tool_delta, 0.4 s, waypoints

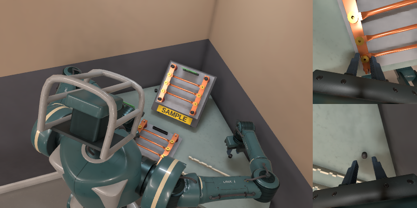R 394 1118 601, 0 100 1, 99 0 14, 36. L -109 1113 661, 1 100 0, 57 0 -82, 28. Base. Camera 1178, 1 78 62, 100 -2 0

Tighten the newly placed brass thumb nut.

R500500500 L500500500500499390500 B500500500
